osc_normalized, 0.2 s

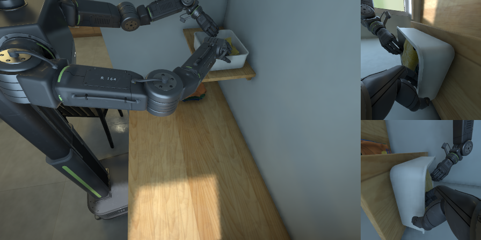R 731 -27 420, 75 -5 -66, 11 99 5, 23, tips 13 22 104, 18 57 105, 3 58 105, -11 58 102, -23 59 92. L 769 210 419, 75 5 -66, 3 99 11, 27, tips 12 -20 104, 17 -59 105, 3 -60 106, -11 -60 102, -23 -62 92. Base. Camera 297 -626 864, 21 58 -78, 95 -32 2

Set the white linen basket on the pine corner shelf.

[-0.026, 0.009, 0.074, 0.000, 0.000, 0.000, 0.43, 0.000, 0.000, 0.000, 0.000, 0.000, 0.000, 0.000, 0.000, 0.000, 0.000, 0.000, 0.000, 0.000, 0.000, 0.000, -0.025, 0.005, 0.073, 0.000, 0.000, 0.000, 0.31, 0.000, 0.000, 0.000, 0.000, 0.000, 0.000, 0.000, 0.000, 0.000, 0.000, 0.000, 0.000, 0.000, 0.000, 0.000, 0.000, 0.000, 0.000]
